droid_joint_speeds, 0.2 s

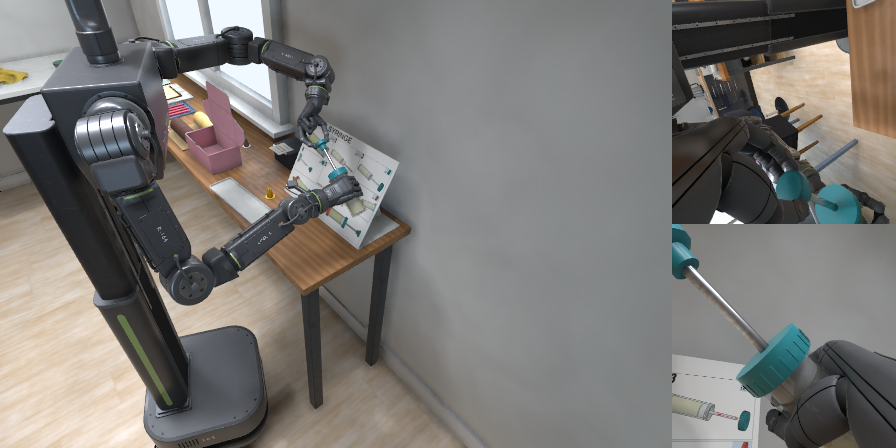R joints 6 17 -25 104 -13 -15 61, 569 -65 1104, 63 56 -54, 72 -17 67, 0, tips 14 31 101, 17 47 103, 4 35 98, -10 41 100, -23 55 91. L joints 87 37 -94 87 -42 68 19, 503 27 1205, 28 -77 -57, 95 13 29, 23, tips 13 -20 104, 20 -55 106, 5 -57 105, -8 -35 47, -18 -35 43. Torso joints 929. Base. Camera 283 -918 1725, 21 74 -64, 96 -27 0

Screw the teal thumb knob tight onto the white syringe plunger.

[0.00, 0.00, 0.00, 0.00, 0.00, 0.00, 0.00, 1.00, 0.000, 0.000, 0.000, 0.000, 0.000, 0.000, 0.000, 0.000, 0.000, 0.000, 0.000, 0.000, 0.000, 0.000, 0.000, 0.40, -0.05, -0.23, 0.56, -1.18, -0.11, -0.64, 0.89, 0.000, 0.000, 0.000, 0.000, 0.000, 0.000, 0.000, 0.000, 0.000, 0.000, 0.000, 0.000, 0.000, 0.000, 0.000, 0.001, 0.000, 0.000, 0.00]
